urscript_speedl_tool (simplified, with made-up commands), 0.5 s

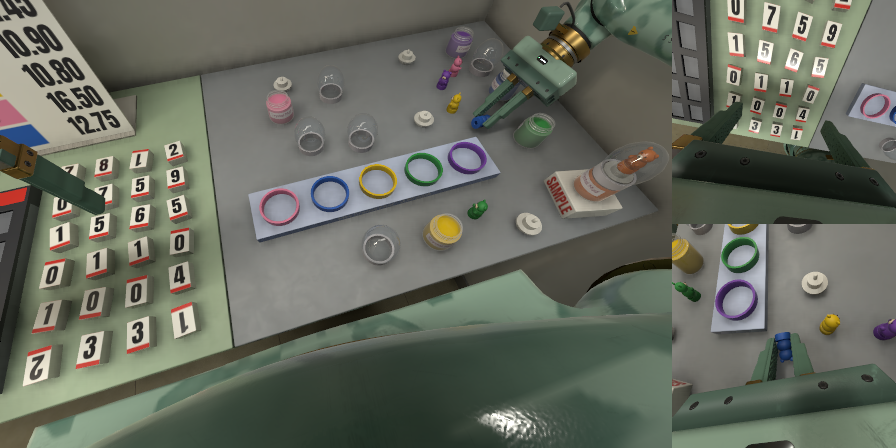R 295 362 389, -58 77 -28, -43 0 90, 20. L -315 228 107, 0 100 1, 96 0 29, 110. Base. Camera 1191, 0 92 40, 100 0 0

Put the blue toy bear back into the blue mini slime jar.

right: speedl(in_tool([0.072, 0.018, -0.071, 0.00, -0.26, 0.00]), a=5)
right: rq_move(254)
left: speedl(in_tool([0.000, 0.000, 0.000, 0.00, 0.00, 0.00]), a=5)
left: rq_move(0)
set_base([0.000, 0.000, 0.000])
